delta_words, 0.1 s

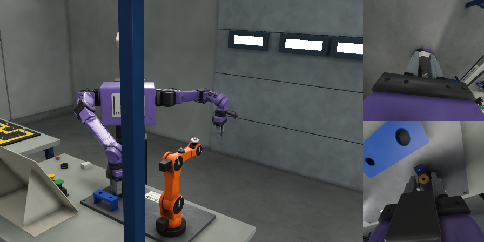R -304 867 1533, 0 100 0, -62 0 79, 40. L 250 710 1953, -1 100 0, -49 -1 -87, 26. Base. Camera 925, 1 31 95, 100 -3 0

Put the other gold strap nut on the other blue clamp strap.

R left 1 up 22 near 3 tipaway 0 L right 0
